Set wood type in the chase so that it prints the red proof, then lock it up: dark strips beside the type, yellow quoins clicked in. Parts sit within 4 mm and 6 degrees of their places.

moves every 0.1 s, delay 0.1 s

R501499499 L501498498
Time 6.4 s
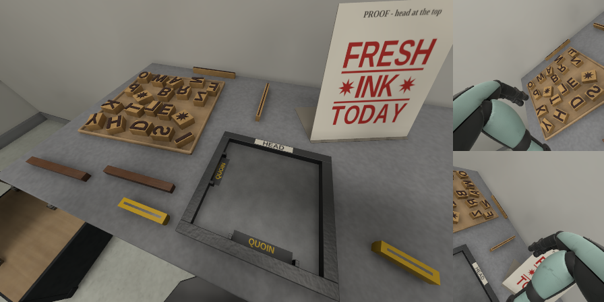C553 R527492285500600500509500600081t513490603i518589604m503590605e592481250 L423503297500600500491500400081t513510603i518411604m503410605e381501227 E505534

R501497498 L501497498
R501492497e500493495 L500492497e502490494
R501487496501500500500e501485491 L500487496501500500500e504481489
R501482495e501480489 L501482495e504474487
R501479496e500477490 L501479495e505470488
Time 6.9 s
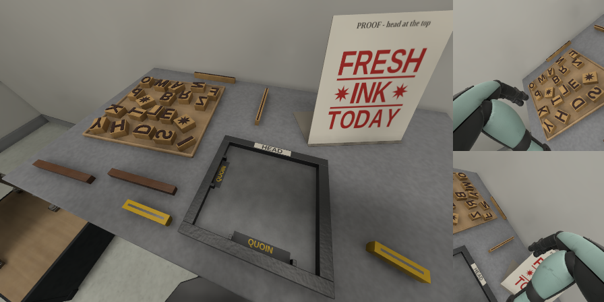C552 R528492286500600501509499600081t513490603i518589604m503590605e592481249 L423504299500600501491501400081t513510603i518411604m503410605e382501226 E505534

R501476498e499475490 L501476497e506466488
R501474499e498474490 L501473499501500500500e508464488
R501475499501500500500e498475491 L501474500e507466490
R501478499e499477493 L501478499e505470492
R501480499e499478493 L500479499e504472493
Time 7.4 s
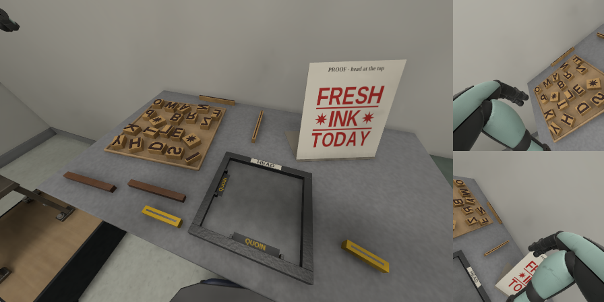C548 R528495295500600501509499600081t513490603i518589604m503590605e592483252 L424506307500600501491501400081t513510603i518411604m503410605e387499229 E505534

R501479499e499479494 L500479499e504472494
R501480499e499479494 L501480499e503473495
R501479499e499478494 L501479499e504473495
R501480499e499479495 L501480499e504473495
R501480500e499479495 L501479499e504473496
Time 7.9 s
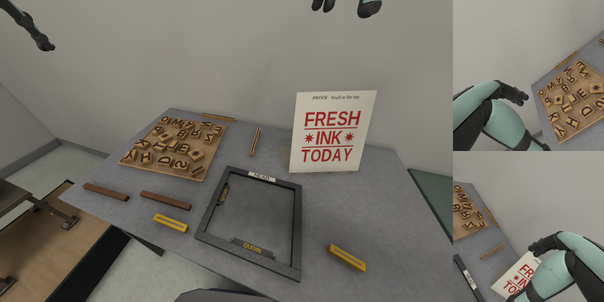C544 R529498302500600501509499600081t513490603i518589604m503590605e592484254 L425509315500600501491501400081t513510603i518411604m503410605e390496232 E505534

R501480500e499479495 L501479499e504474496
R501479499e498479495 L501479499e505474497
R501480499e498479495 L501480499500500500500e504475497
R501479499e498479495 L501479499e504475497
R501480499e499480496 L500480499e503476498
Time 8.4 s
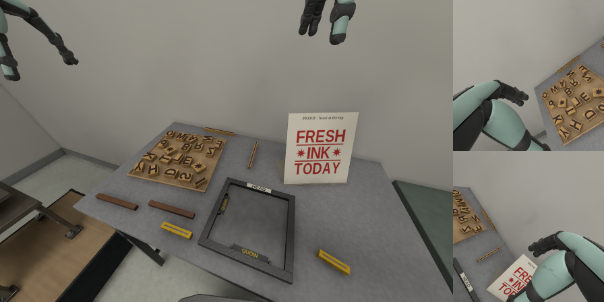C541 R530501310500600501509499600081t513490603i518589604m503590605e592487259 L425512322500600501491501400081t513510603i518411604m503410605e393497237 E505534

R501481499e499480496 L500480500e503476498
R501480500e498479496 L501480500e504475498
R501479500e498479496 L501479499500500500500e504475498
R501479500499500500500e498479497 L501479499e503476499
R501479500e498479497 L501479500e503476499
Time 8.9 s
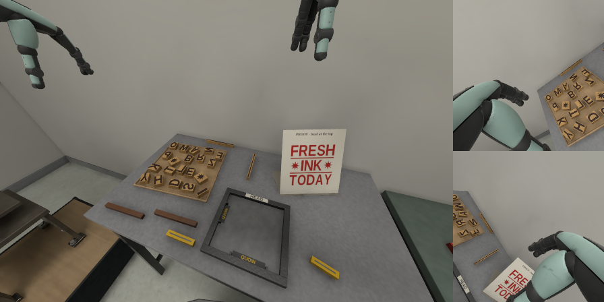C538 R531503316500600501509499600081t513490603i518589604m503590605e591488262 L426514329500600501491501400081t513510603i518411604m503410605e395496241 E505534

R501480500e499479496 L501480500e503476499
R501480500e500479496 L501480499500500500500e503477499
R501482499e500480497 L501481499e502478500
R501486499e502482499 L501485500e500480500
R501490500e501487499 L501490500500500500500e499486500
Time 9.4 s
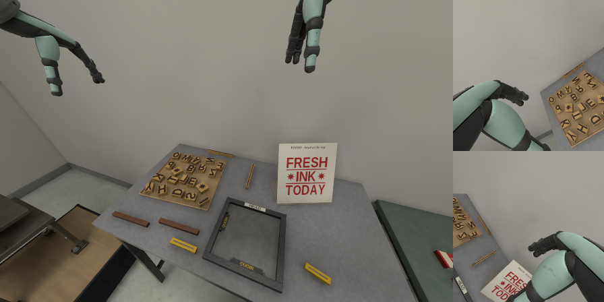C536 R531506321500600500509500600081t513490603i518589604m503590605e591489264 L427517334500600500491500400081t513510603i518411604m503410605e397496245 E505534

R501495500500500501500
hold
hold
hold
hold
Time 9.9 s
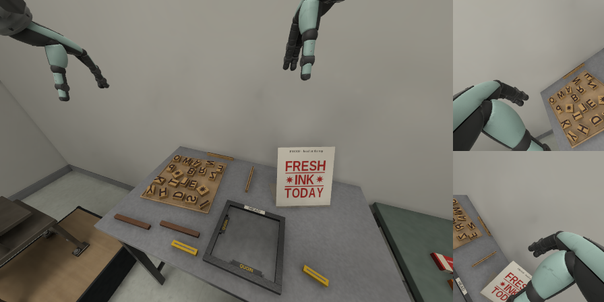C536 R531507322500600500509500600081t513490603i518589604m503590605e591488265 L427519335500600500490500400081t513510603i518411604m503410605e397495246 E505534

hold
B500501496
B501504485
B503508472
B505512459
